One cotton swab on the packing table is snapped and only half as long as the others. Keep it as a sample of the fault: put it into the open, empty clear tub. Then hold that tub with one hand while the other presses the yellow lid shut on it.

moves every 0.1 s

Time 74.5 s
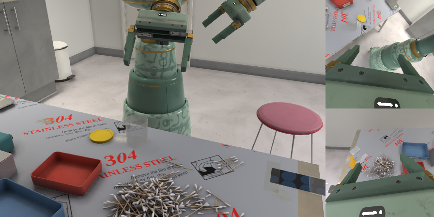C528 R495545389486561422401495514110e442500472 L532555491424565502483476596110e592505559

R552449481501501497500e548463480
R544450486500501497500e541464485
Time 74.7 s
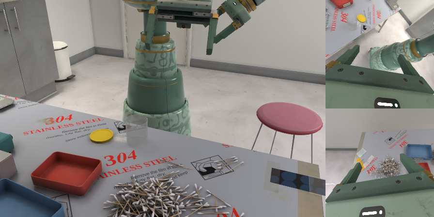C528 R506535385487562422401497514110e452492467 L532555491424565502483477596110e592505559

R537453490500501498500e535466489
R530459493500501498500e529471493
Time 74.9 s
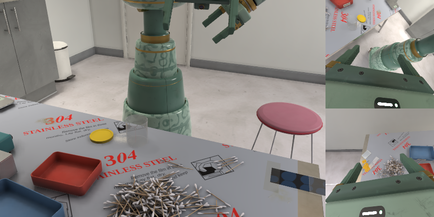C528 R514525383487562423401498515110e460485465 L532555491424565502483477596110e591505559

R523467496e522476496
R516476498e515483498
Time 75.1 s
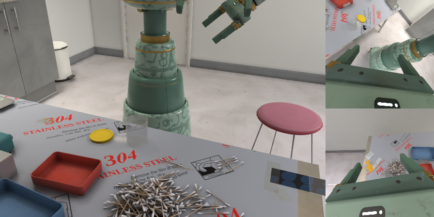C528 R518519382487562423401499516110e465480464 L532555492424565502483476596110e592505559

R509485499e509489499
R504493500
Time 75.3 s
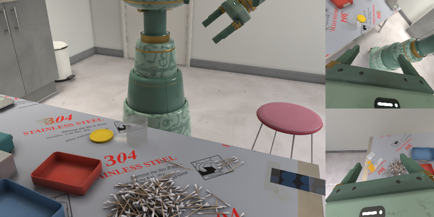C528 R522514382487562423401499516110e468477464 L532555492424565502483476596110e592505559

hold
hold
hold
